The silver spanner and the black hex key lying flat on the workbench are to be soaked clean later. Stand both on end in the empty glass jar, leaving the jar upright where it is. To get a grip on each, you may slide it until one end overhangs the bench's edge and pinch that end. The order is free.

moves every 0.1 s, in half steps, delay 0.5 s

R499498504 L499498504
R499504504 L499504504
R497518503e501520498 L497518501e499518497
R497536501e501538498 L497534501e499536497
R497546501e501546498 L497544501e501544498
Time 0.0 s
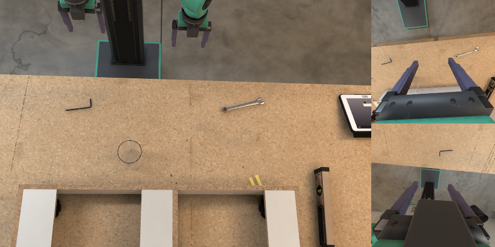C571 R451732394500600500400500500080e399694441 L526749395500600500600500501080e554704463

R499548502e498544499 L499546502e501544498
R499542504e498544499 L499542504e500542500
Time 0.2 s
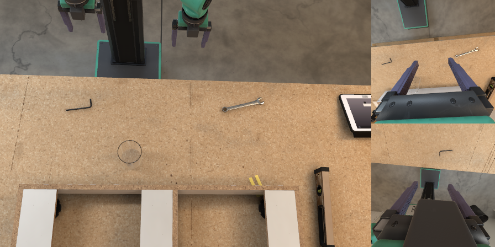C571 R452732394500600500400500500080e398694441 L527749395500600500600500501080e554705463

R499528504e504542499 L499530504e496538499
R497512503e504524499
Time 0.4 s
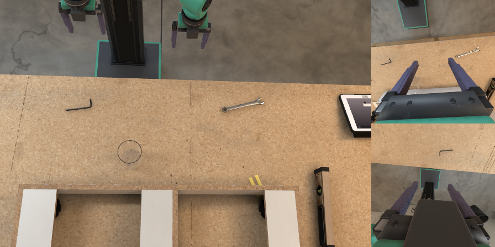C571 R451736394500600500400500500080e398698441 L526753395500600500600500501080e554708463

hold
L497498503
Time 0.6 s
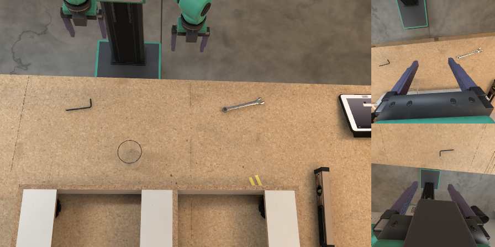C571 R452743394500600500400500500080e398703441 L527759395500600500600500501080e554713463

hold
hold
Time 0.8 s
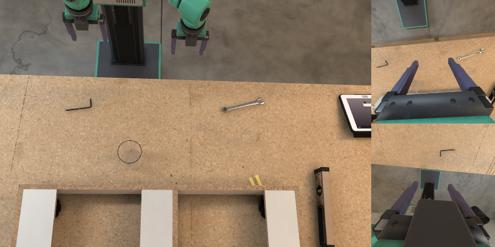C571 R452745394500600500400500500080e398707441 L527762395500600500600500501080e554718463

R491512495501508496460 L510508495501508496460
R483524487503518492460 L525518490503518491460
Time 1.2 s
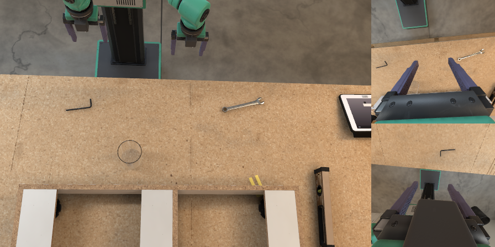C571 R451746394500600500400500500080e399708441 L526762395500600500600500501080e554718463

R470544478505532487484e454528485 L544532480508532484500
R470546476505532487500 L546534479509532482500
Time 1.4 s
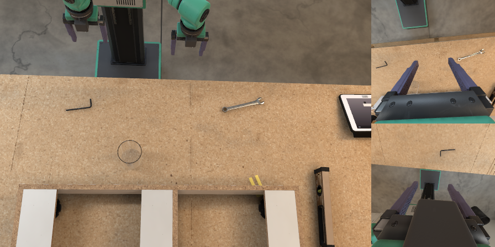C571 R451747393502600501400502504080e398708441 L528763395502600501600498497062e554718462

R471544474507534486500 L548534479511534483500
R470544476507534486500 L548534479510534484500
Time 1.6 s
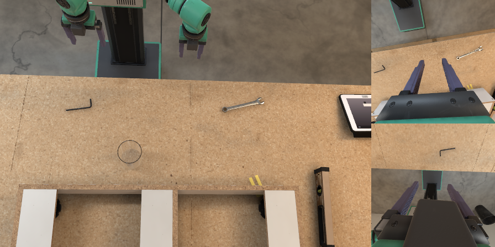C571 R449750391505600501401505511046e394709441 L531766393505600502599495489039e554719460

R470544476507532486500 L548532479510534484500
R470546476509532486500 L548532479513532483500
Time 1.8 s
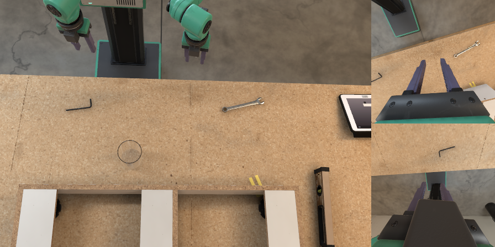C571 R446755389510599502403509523030e389712439 L536769390511599504597490477039e554720458

R471544474511532487500 L546532479514532484500
R471544474511532487500e471534487 L547532477514532484500
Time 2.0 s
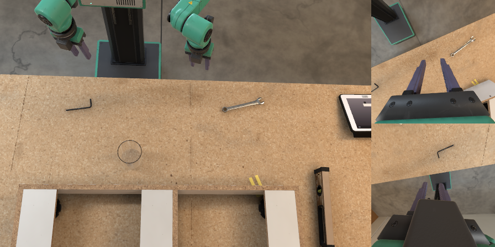C571 R443760386516599504407513535030e385715438 L541773388518598507592485465039e553721455

R471544474511532487500 L549532477514532484500
R470546476511532487500 L546532479516532487500
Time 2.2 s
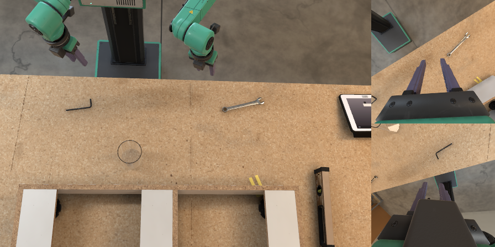C571 R440765383521598504413517547030e381717438 L547777385524597508586482453039e553722452

R470544476513532488500 L546532479517530487500
R470544476515532488500e481538487 L548532479518530485500
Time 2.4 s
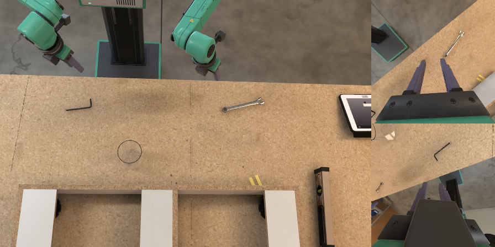C571 R436772379528596506422519560030e378720437 L553782382532594511577481439039e552723449

R473544475515532488500e484540486 L548532479520530486500
R471544474515530488500e490532488 L546536479520530486500
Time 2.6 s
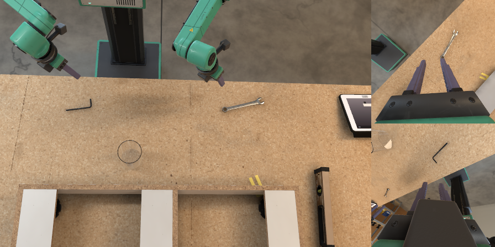C571 R434775377532595506429520568030e375724436 L557784380537592512570480432039e552724446

R471544474517530487500e493532485 L544550480519528488500
R474548478517530487500e492542482 L540566485519526488500e496540464
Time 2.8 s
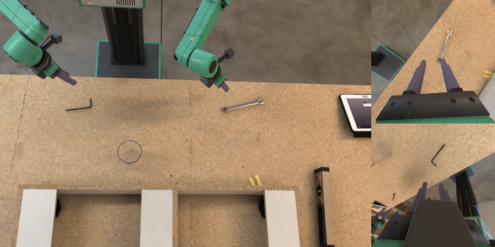C571 R431780374537593507439519577030e372727435 L562788377543589514561483423039e550726443

R479562482517528489500 L530578494516522491500e504550472
R486578486517526489500 L519580501511516493500
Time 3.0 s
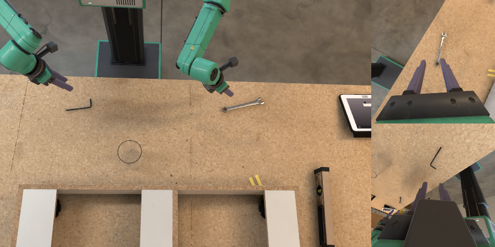C571 R428785371542590508449517584030e370732434 L568792375549586516551486415039e549728439

R496582492514520492500 L511568504506510496500
R504578499508514495500 L507550505503506497500
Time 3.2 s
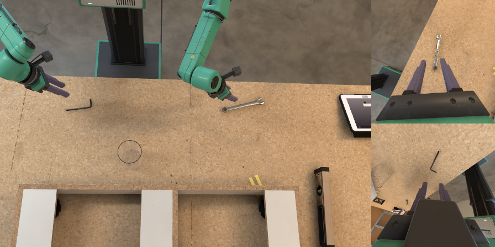C571 R424792367549587509462512592030e369735433 L574799372556581518540493408039e548731435

R507564505506510496500e498536489 L502528505503504499500
R505546504503508497500 L501510504
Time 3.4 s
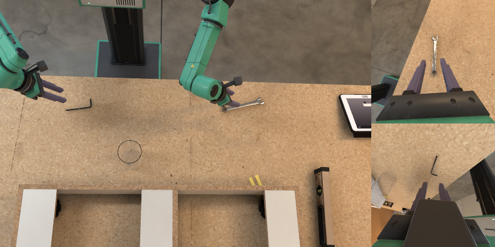C571 R422797366552585509470508595030e368739431 L576805371559579518534497406039e548736432

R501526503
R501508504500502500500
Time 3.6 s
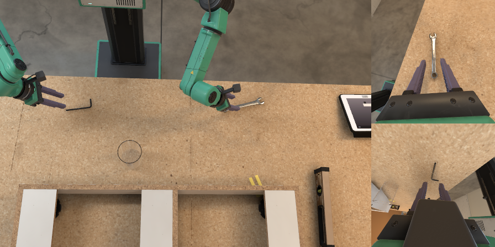C571 R422806364556583510478503597030e368744430 L577813372561577518530499405039e548739430

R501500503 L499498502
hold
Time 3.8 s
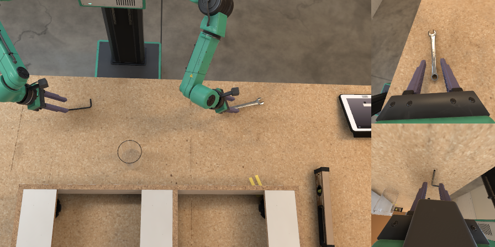C571 R423814365557581510481501598030e368747429 L578817372562577519529500404039e548740429

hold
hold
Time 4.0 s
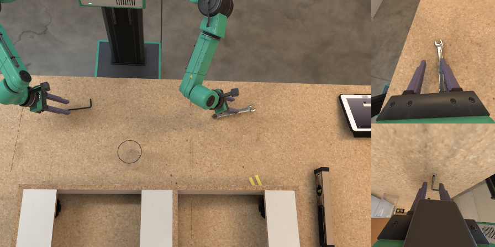C571 R423817365558581510483500599030e367749428 L578817372562577518528500404039e548741429

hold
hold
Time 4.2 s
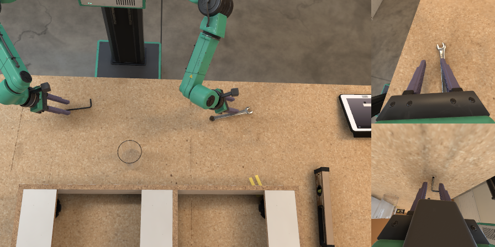C571 R423817365558581509484500599030e367749428 L578817372562577518528500404039e548741429

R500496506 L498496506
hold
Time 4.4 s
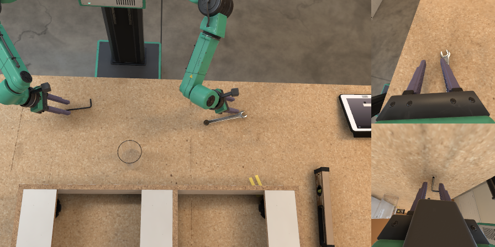C571 R423817365558581509484500599030e367749428 L578817372562577518528500404039e548741429

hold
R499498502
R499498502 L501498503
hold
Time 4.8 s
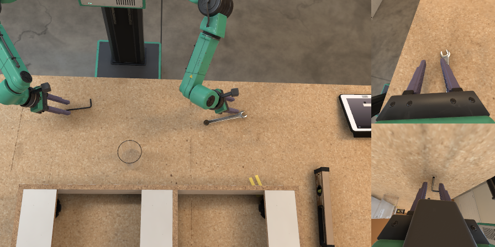C571 R423817365558581509484500599030e367749429 L578817372561577518528500404039e548740429

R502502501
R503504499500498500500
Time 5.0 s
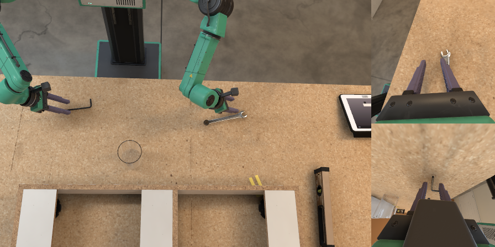C571 R423817365558581509484500599030e367749429 L578817372562577518528500404039e548740430

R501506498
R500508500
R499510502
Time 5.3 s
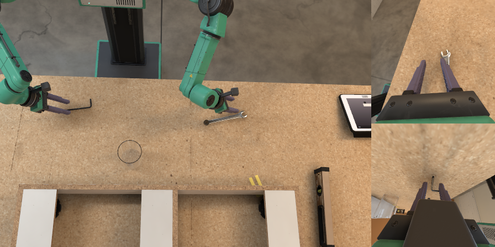C571 R423817365558581509484500599030e367749429 L578817372561577518528500404039e548740430

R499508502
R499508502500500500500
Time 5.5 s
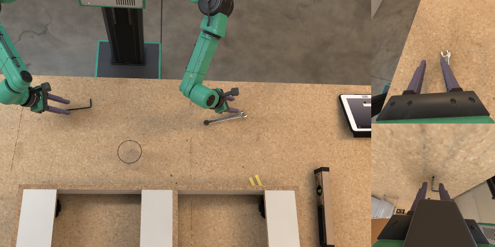C571 R423818364558581510483500598030e368749428 L578817372562577518528500404039e548740430

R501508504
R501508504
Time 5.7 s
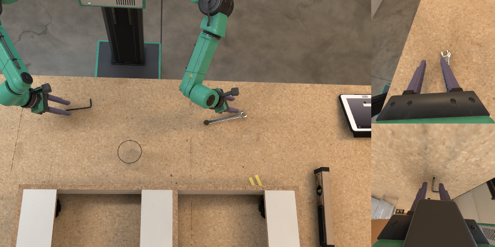C571 R423818364558581510483500598030e368750428 L578817372561577518528500404039e548740430

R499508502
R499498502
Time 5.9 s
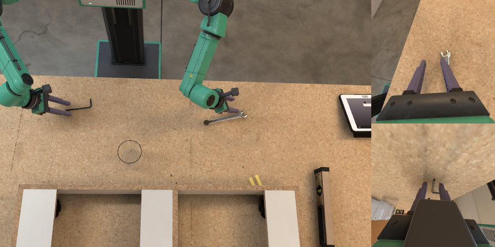C571 R423820364558581510483500598030e368750427 L578817372562577518528500404039e548740430

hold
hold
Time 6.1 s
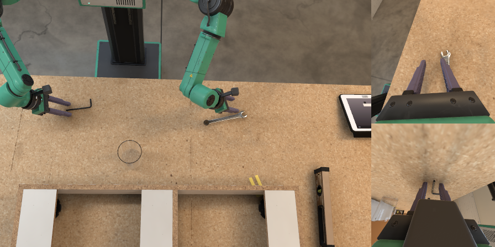C571 R423821364558581510483500598030e368751427 L578817372562577518528500404039e548740430

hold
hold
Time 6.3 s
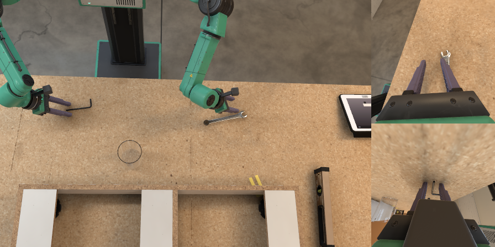C571 R423821364558581510483500598030e368751427 L578817372561577518528500404039e548740430

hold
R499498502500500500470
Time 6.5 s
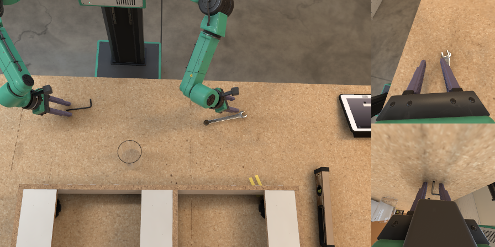C571 R423821364558581510483500598030e369751427 L578817372561577518528500404039e548740430

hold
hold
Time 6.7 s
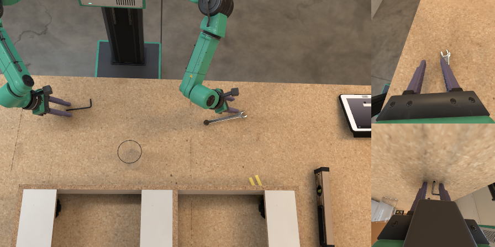C571 R423821364558581510483500598030e368751427 L578817372562577518528500404039e548740430

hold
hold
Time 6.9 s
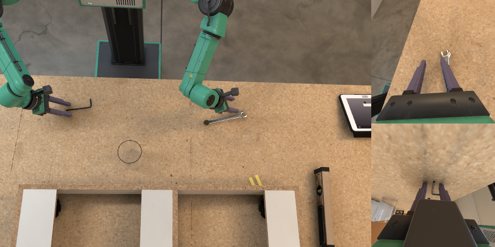C571 R423821364558581510483500598030e368751427 L578817372562577518528500404039e548740430

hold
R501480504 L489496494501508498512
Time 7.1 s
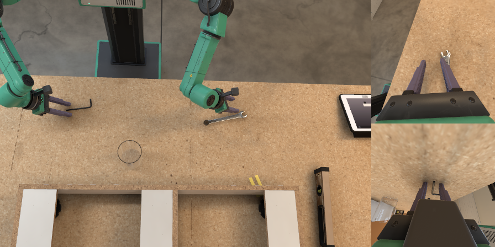C571 R423821364558581510483500598005e368751427 L578817372561577518528500404039e548740430

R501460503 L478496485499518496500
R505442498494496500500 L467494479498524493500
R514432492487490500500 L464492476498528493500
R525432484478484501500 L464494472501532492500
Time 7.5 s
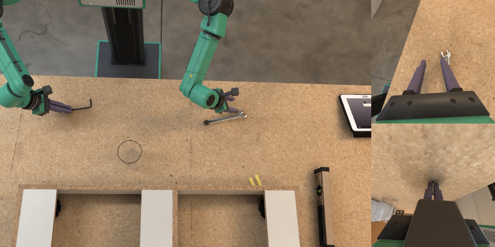C571 R423821364558581510483500598004e368751427 L578817372562577518528500404039e548740430

R534438478472482500500 L462498469502532490500e489504490
R537444473470480502500 L465502472500528489500e495514490
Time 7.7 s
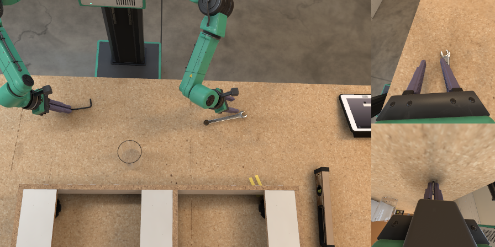C571 R423818364558581510483500598004e368750428 L576817371563576516524500403047e547740429

R537446473469478504500 L468502476499524491500e495510492
R537450473469478504500 L475500482500520494500
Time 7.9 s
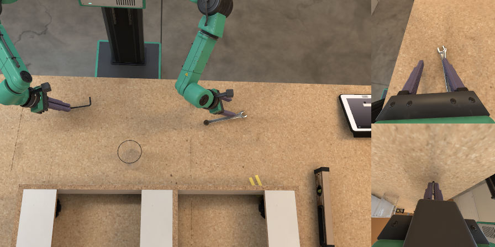C571 R424812363558581509481503598004e368747428 L573816368566574509515499401051e546738429

R537452475467480503500 L480498486499516496500
R535456474469480504500e522482491 L489498494499510497500
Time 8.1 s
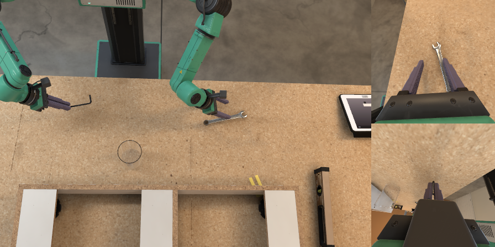C571 R427805361557582505474511596004e369745428 L569816365569572502503499400051e545738428

R535456474470478506500e529478489
R537460475469478508500
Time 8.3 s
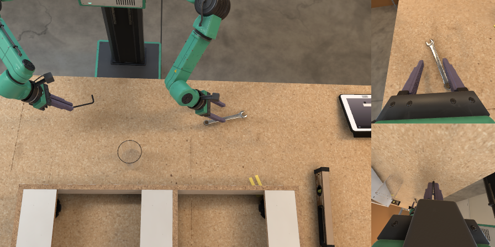C571 R431799358556583501467522592004e371743427 L565816362572569495493500400051e545740427

R537464475469480508500 L502500501
R535464474469480508500
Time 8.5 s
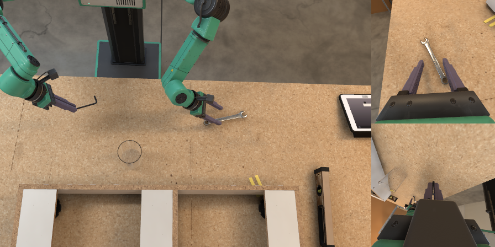C571 R435794355555584495459531586004e373741426 L562816360573568490486500401051e544739427

R535466474469478508500
R535470474471478509500
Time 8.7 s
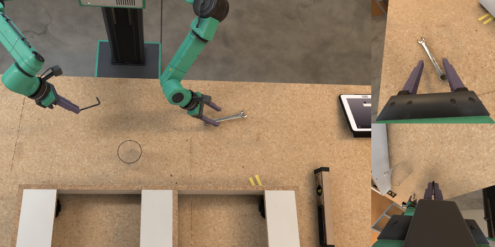C571 R439789352554584490452540578004e376739425 L561816359573567487483500401051e544739427

R535472474471480511500
R535476474470480512500
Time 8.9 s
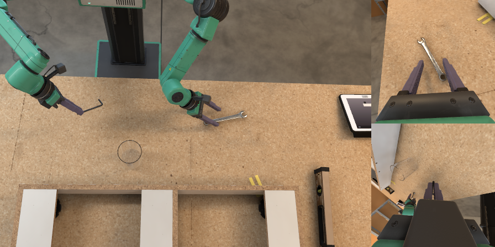C571 R443785349552584485444547569004e378737424 L561816359573567487483500401051e544739427

R535478474472480513500
R535480474472480513500
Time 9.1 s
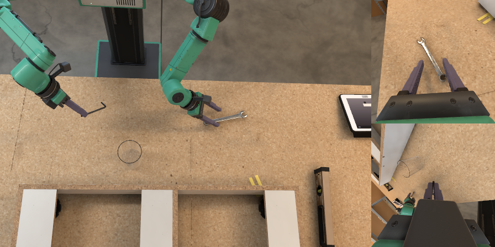C571 R447782346551584480438552559004e381736423 L561816359573567487483500401051e544740427

R534482476472478513500
R534484476471480515500
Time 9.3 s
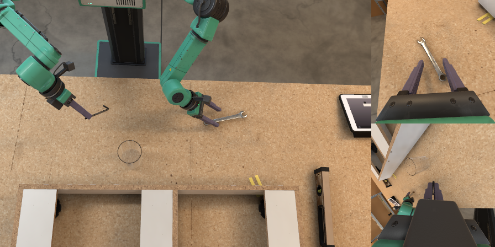C571 R451778342549583474430555545004e384736422 L561816359573567487483500401051e544739427

R533486474473480516500e541494492
R535488474472480518500
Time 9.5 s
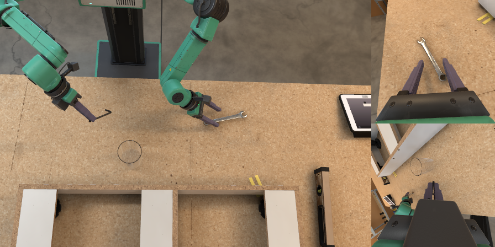C571 R454776340547583470425556536004e387735421 L561816359573567487483500401051e544739427

R534490476472480518500
R534492476472482518500
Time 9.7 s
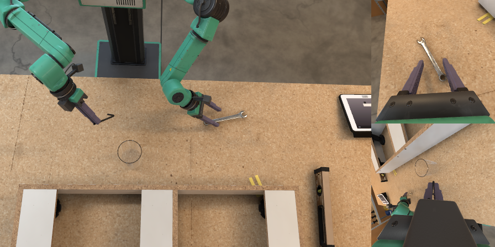C571 R459774336545582464419554521004e391735420 L561816359573567487483500401051e544739427

R532494476474482518500
R532496476473482520500
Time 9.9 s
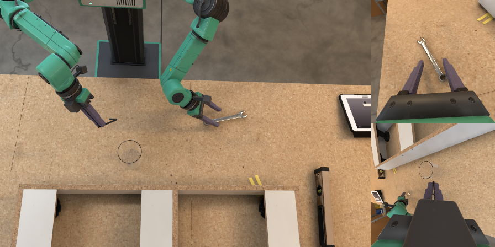C571 R463773333543581460414551509004e395734419 L561816359573567487483500401051e544740427

R532496476475482521500
R533496474475482521500
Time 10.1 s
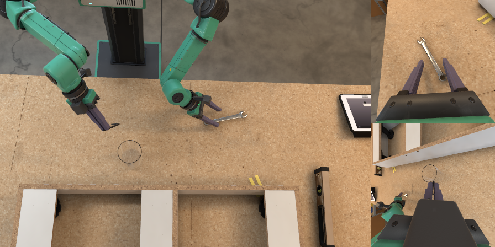C571 R466772331542580456412547501004e399734418 L561816359573567487483500401051e544740427

R534496476475482523500
R532496478477482521500
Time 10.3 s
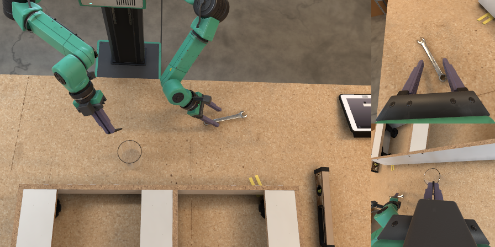C571 R470771328539578451409540490004e403734417 L562816359573567487483500401051e544739427

R529496479478484520500
R523498483481488517500
